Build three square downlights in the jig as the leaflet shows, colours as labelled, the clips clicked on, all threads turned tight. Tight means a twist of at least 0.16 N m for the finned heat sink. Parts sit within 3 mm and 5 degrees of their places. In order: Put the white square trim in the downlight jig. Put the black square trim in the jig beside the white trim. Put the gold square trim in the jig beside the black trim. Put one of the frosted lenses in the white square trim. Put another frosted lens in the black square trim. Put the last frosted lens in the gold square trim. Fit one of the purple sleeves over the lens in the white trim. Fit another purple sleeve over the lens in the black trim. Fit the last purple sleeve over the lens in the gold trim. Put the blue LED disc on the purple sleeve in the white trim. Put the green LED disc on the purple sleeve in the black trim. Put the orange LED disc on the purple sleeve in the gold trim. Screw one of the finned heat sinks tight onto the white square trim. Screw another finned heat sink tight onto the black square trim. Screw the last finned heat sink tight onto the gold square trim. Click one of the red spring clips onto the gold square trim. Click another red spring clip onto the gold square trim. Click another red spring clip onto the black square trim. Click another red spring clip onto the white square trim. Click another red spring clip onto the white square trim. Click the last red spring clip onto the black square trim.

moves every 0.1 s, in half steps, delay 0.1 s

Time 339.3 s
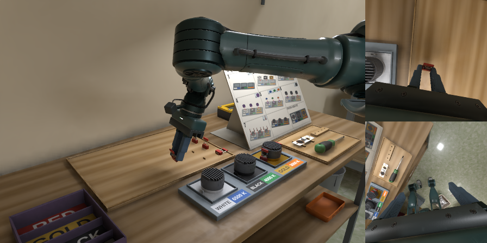C521 R679534458500600500600500491110e744490423 L496598433465592480449499586021e506514378

L491518495479500532500
L492518496479500532500
L495512497484500528500
L496508495488500520500
L498512497493500511500
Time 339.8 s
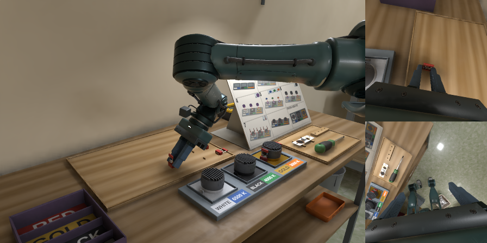C521 R678534458500600499600500491110e744490423 L494602432444576467449500586021e506520388

L499516498
L500514500
L500510500500500500513
hold
hold
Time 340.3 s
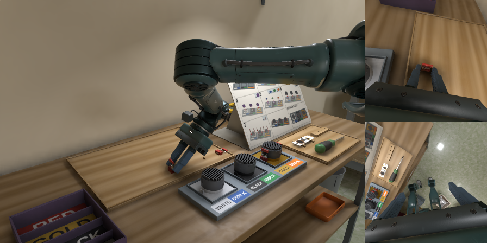C521 R679534458500600499600500491110e744490423 L493605432442573465449500586034e507523392

L501500502
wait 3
L500496500
L500490500
L500482500
L500476500
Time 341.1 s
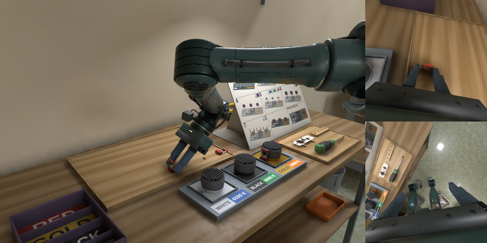C521 R678534458500600499600500491110e744490423 L494603432442573465449500586034e507522391

L499474498
L499476498
L500476500
L501474502502500499500
L502476503508500488500
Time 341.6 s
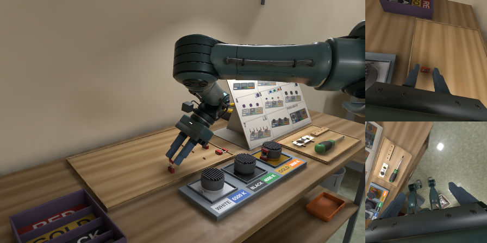C521 R678534458500600499600500491110e744490423 L494597432442573465449500586034e506520388

L504478502514500476500
L503480500516502469500
L500482500516502469500
L493486498516500469500
L488492494516500469500e506482449
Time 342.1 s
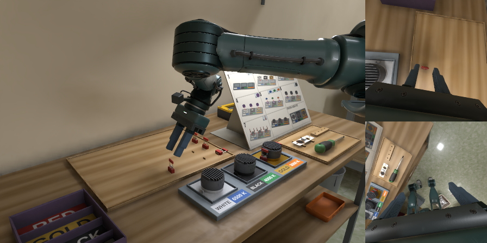C521 R679534458500600499600500491110e744490423 L494591432461589477450500586034e507512376

L487500493518500471500e507486451
L489506493518500471500e507488461
L493514495518500471500e505496468
L496518498518500471500
L500516500516500475500
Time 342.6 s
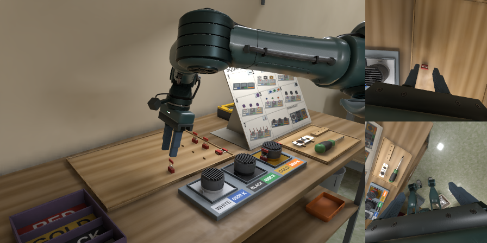C521 R678534458500600500600500491110e744490423 L491592431488599493450500586034e508510366

L501512502512500480500
hold
hold
L503500500
hold
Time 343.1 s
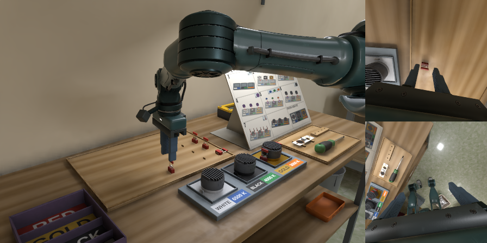C521 R678534458500600499600500491110e744490423 L491595431499600500450500586034e508510364

hold
hold
L503510500
L507522499502498499500
L504534499
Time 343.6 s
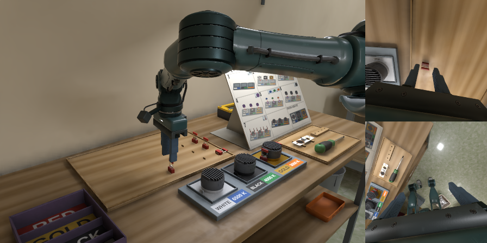C521 R679534458500600499600500491110e744490423 L492597431500600500449500586034e508510365

L502540499499498498495
L500538500
L500532500
L500518500
hold
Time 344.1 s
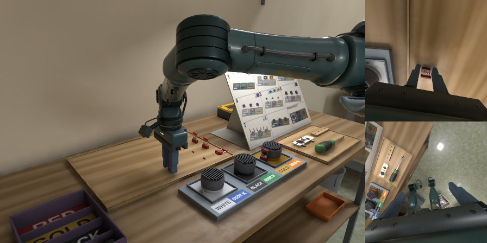C521 R678534458500600499600500491110e744490423 L493605431500600499448501586029e507512368

hold
L500500500501500502471
hold
hold
hold
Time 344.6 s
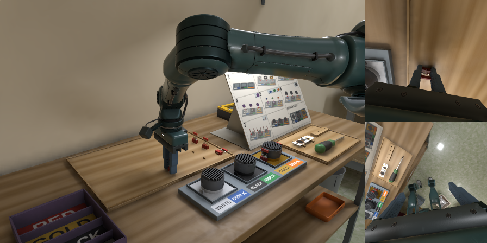C521 R679534458500600499600500491110e744490423 L493606431500600500448500586022e507512368

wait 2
L500478500
L503456500
L516432498500498500500
L535422493499494498500e512484460
L563436486499492498500e513486459
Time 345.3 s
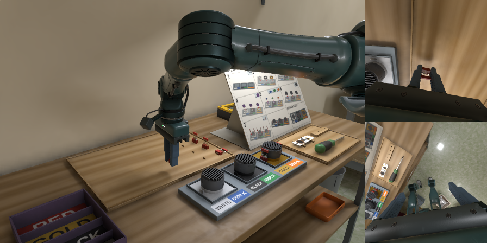C521 R678534458500600499600500491110e744491423 L495594431499600500447500585021e509509362

L588460482500492500500e513486464
L601482479500492500500e510488471
L606496480500492497500
L608504478500494497500
L602508478499494498500
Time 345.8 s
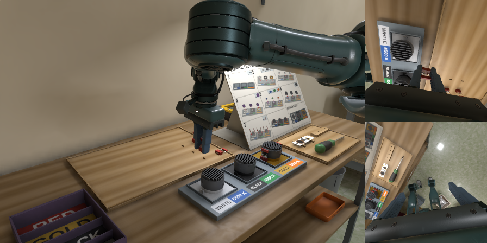C521 R679534458500600499600500491110e744491423 L517587426500600500442500581021e512506356

L585526481499492498500
L563544486499492498500
L535548493
L512540498502496499500
L500522500
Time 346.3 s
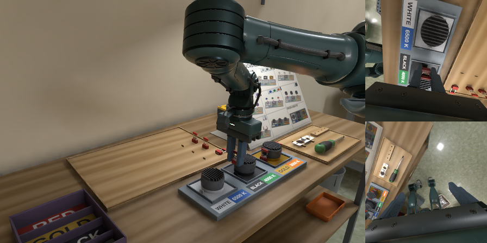C521 R678534458500600499600500491110e744491423 L537596422500600500437500578021e510506362

L497508500500498500500
Le500510500
L500500500
hold
hold
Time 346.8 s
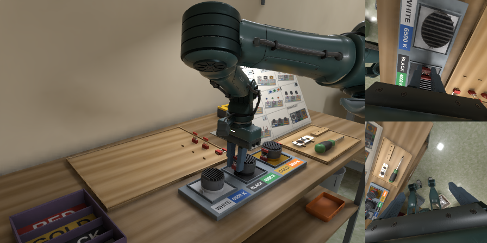C521 R678534458500600499600500491110e744491423 L537598422500600500436500577021e510507362

L502508503500502500500
L504518505
L502520503500502500500
L501516502
L500512500
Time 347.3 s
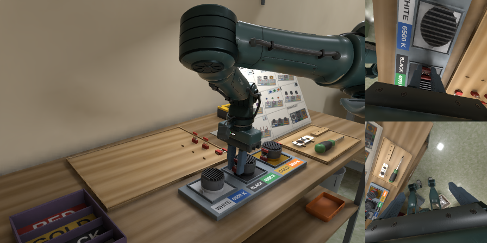C521 R678534458500600499600500491110e744491423 L537601423500600500437500578021e509508364

L500508500
hold
hold
L500510500
L500518500
L500526500
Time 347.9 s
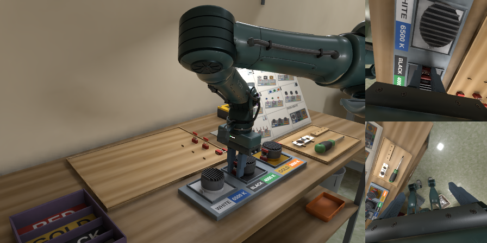C521 R679534458500600500600500491110e744490423 L537603423500600500437500578021e508509366

L500530500
L500520500
L502510499
L502500499
L500494500
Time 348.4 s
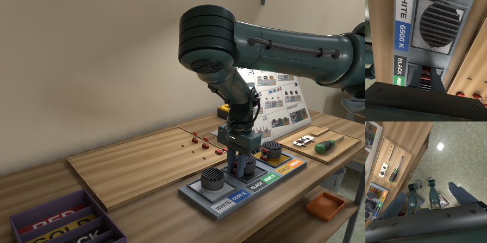C521 R679534458500600499600500491110e744491423 L537603423500600500437500578021e508509366

L500492500
hold
hold
hold
L500502500
L500504500500500500510
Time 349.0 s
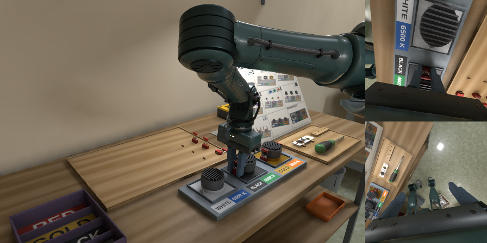C521 R678534458500600500600500491110e744491423 L537602423500600500437500578021e509508365

L500504500500500500507
hold
hold
hold
hold
L500486500
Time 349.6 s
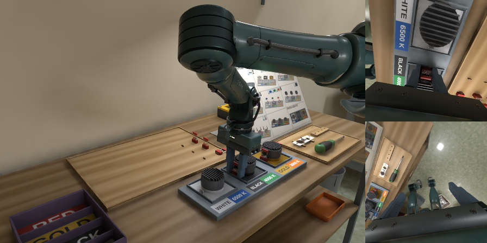C521 R678534458500600499600500491110e744491423 L537603423500600500437500578028e508508366

L500470500
L500454500
L500444503500492500506
L493448521500454500500e503508490
L487460541500414500500e493520511
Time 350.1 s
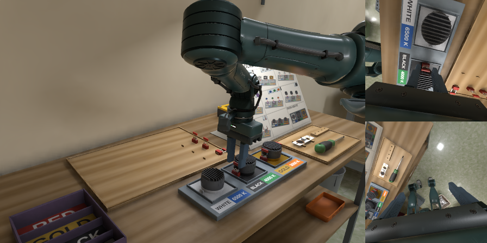C521 R679534458500600499600500491110e744491423 L537594423500600500435500576031e510506361

L482476558499396498500e487524536
L480490565499390498500e486524550
L479498567500390500500e487526554
L479500567501390502500
L478500566500390500500
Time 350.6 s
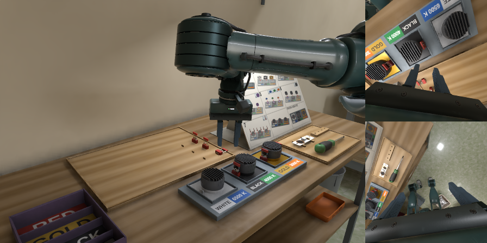C521 R678534458500600500600500491110e744490423 L532587439500600500401500484034e507514373

L478500566500390500500
L479500567500392500500
L479502567500392500500
L478506566501390502500
L480510565501390502500
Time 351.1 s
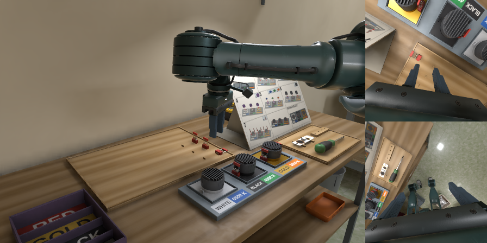C521 R678534458500600500600500491110e744490423 L526588458501600500463500407034e506520388

L482518558500390500500
L484526548500394500500
L491528530500410500500
L496524514501430502500
L498514504501460502500
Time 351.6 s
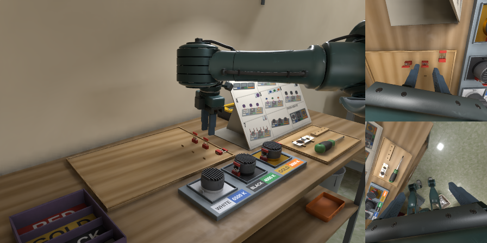C521 R678534458500600499600500491110e744490423 L522593470501600499547499412034e508524398

hold
hold
L498508497
L496520495
L498532497
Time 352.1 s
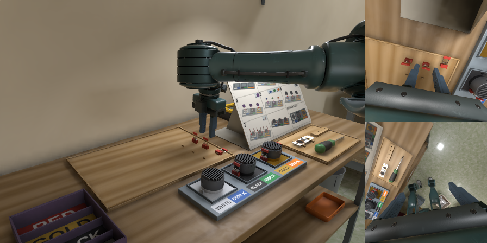C521 R679534458500600500600500491110e744491423 L522596470500600500562500421034e508525398

L502540499500500500495
L500540500
L500534500
L500518500
hold
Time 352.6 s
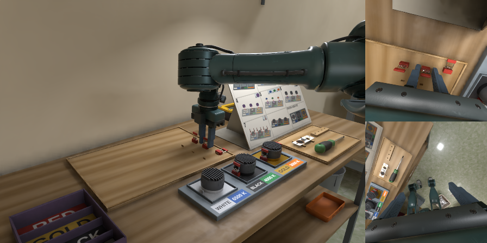C521 R678534458500600499600500491110e744491423 L522605470500600500562500421029e509527400

hold
L500500500500500500471
hold
hold
hold
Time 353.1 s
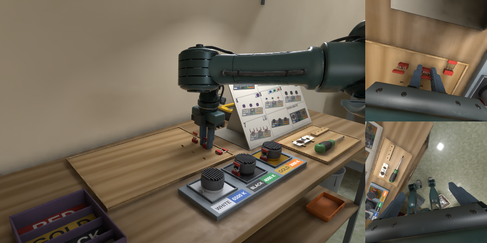C521 R678534458500600499600500491110e744490423 L522605470500600500562500421021e509527400

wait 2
L500480500
L500454500
L501428492
L503418478
L507436444
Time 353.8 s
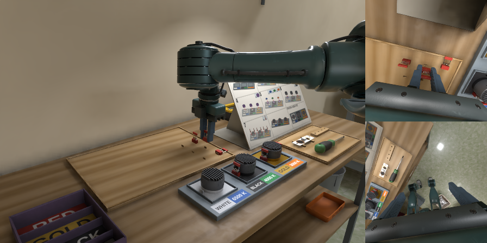C521 R678534458500600499600500491110e744490423 L522594468500600500562500421021e507523395

L510464413499498498500e488464417
L512486396e494466405
L513496390
L513500390
L513502390499498498500
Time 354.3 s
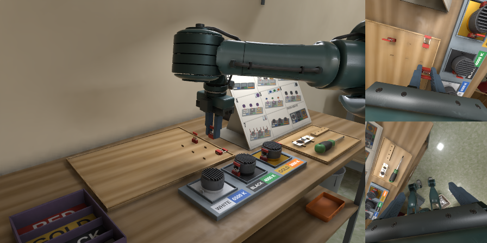C521 R678534458500600499600500491110e744491423 L525587444500600500562500422021e507512370

L513502390
L512508396e534464407
L510526413e529476431
L507544438500498500500e519486462
L502548468
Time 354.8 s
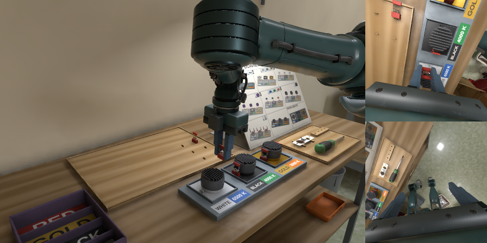C521 R679534458500600499600500491110e744491423 L528591417500600500563500423021e514504350

L501540489
L500524500
hold
hold
hold
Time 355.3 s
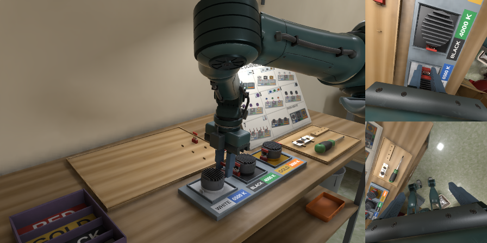C521 R679534458500600500600500491110e744491423 L528598415500600500564500423021e514504352

L499508498
L498518497498502501500
L498520497
L499516498
L500512500
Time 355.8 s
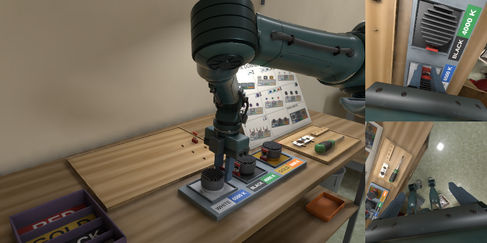C521 R678534458500600499600500491110e744491423 L527601414499600500563500422021e513505353

L500508500
hold
hold
L500510500
L500520500
L500526500
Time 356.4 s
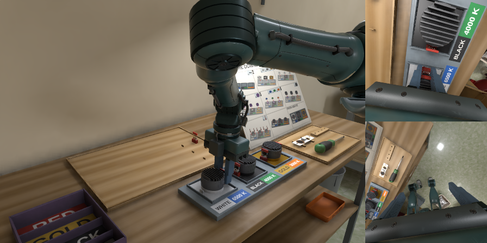C521 R679534458499600500600501491110e744491423 L528603414499600500563500422021e512505355

L500528500
L500520500
L502510499
L500500500
L500494500
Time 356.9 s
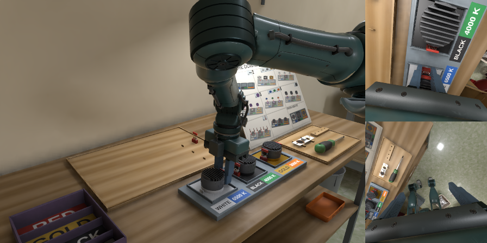C521 R678534458500600499600500491110e744491423 L528603414499600499563500422021e512505355

L500492500
hold
hold
hold
L500502500
L500504500500500500510
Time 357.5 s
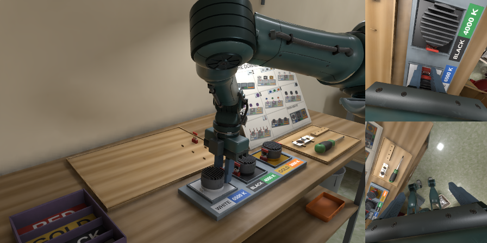C521 R678534458500600500600500491110e744491423 L528602414500600500563500422021e512505354

L500504500500500500506
hold
hold
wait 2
L500480500e506500485
L498460501e511496476
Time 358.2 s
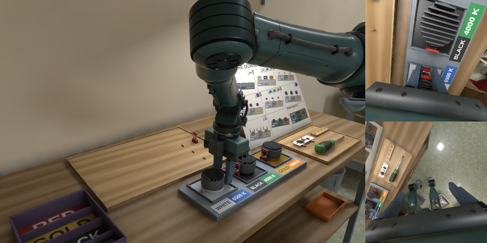C521 R678534458500600499600500491110e744491423 L527601414500600500563500422027e513505353

L497440510e511492476
L496430524500500500506e507496489
L487448554e488512527
L481476582e471526564
L477494597e466534580
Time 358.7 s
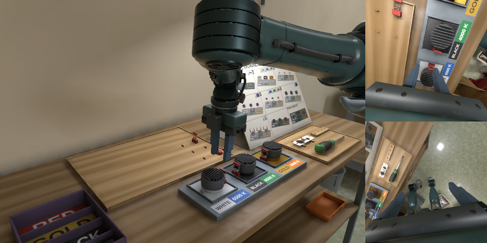C521 R679534458500600500600500491110e744491423 L525587425500600500563500422033e511506356

L477500597500502500500e473538588
L477500597
L479500599
L477502597
L477502597
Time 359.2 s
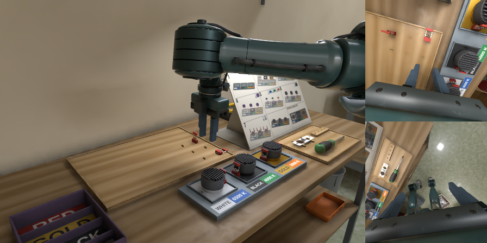C521 R678534458500600500600500491110e744491423 L519587452500600499562499422033e506516380

L477502597
L476504595
L478514589501502502500
L481524576
L487530551
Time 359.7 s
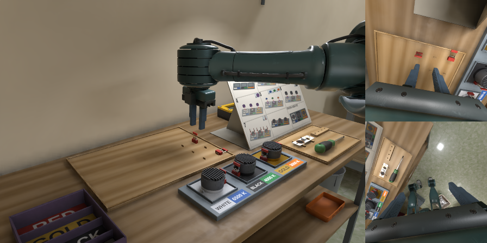C521 R678534458500600500600500491110e744491423 L513590476500600499562499421033e509526402

L493530526
L496520508
hold
hold
hold
L500510497
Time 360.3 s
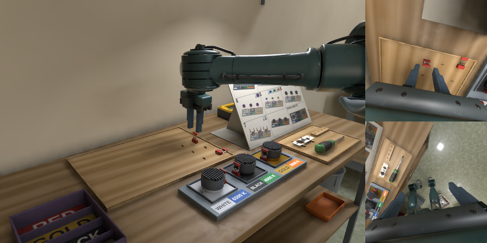C521 R679534458500600500600500491110e744491423 L512594480500600500562500421033e510528406

L500520497
L500532500
L501540502502500499495
L500540500
L499532498500500500500
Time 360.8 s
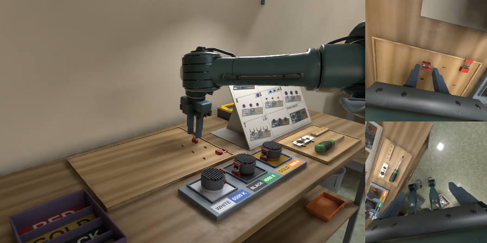C521 R679534458500600499600500491110e744491423 L512601479500600500562500421028e511529406

L500518500
L500506500
L500500500
L500500500500500500471
hold
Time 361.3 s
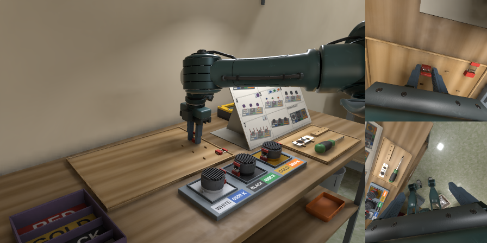C521 R678534458500600500600500491110e744491423 L512605479500600500562500421024e511531407

hold
hold
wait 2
L500480500
L500456497
L500432484
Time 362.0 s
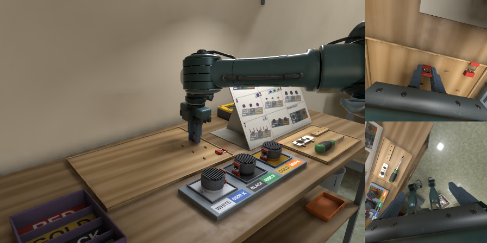C521 R678534458500600499600500491110e744491423 L512603479500600500562500421021e511529406

L498422466
L499436437
L499458414500498500500
L499480399
L500494393e493462404
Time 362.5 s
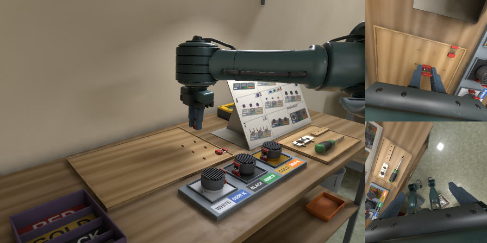C521 R678534458500600499600500491110e744491423 L512587464499600501562501422021e506519387

L500502393
L499502396
L500500393499498498500
L501500395499498498500
L499500396e532466408
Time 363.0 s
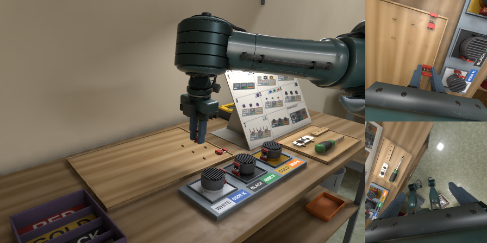C521 R678534458500600499600500491110e744491423 L512587435500600501563501422021e510508361

L498500394e539472411
L498502394e547468414
L499508399e551470419
L500526416500498500500e539486443
L500544442e520496471
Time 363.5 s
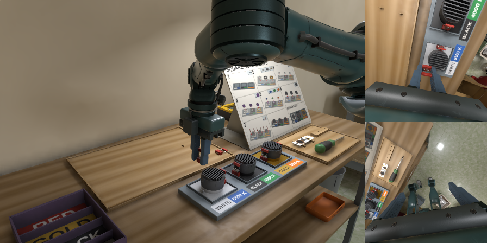C521 R679534458500600499600500491110e744490423 L512588407500600501563501423021e522501338

L499548470e502504496
L500540490e492510509
L500522500
hold
hold
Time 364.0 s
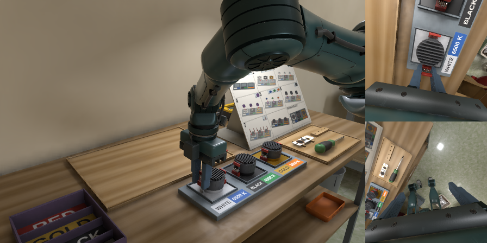C521 R678534458500600499600500491110e744491423 L512598401500600501564500423021e521502339

L501508502
L502518503498500501500
L502520503
L501518502
L500512500
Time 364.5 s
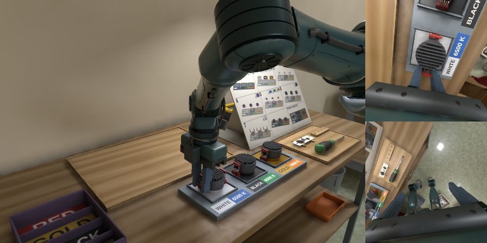C521 R678534458500600499600500491110e744491423 L512601402499600500564500423021e519503341

L500506500
hold
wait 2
L500510500
L500520500
L499526498
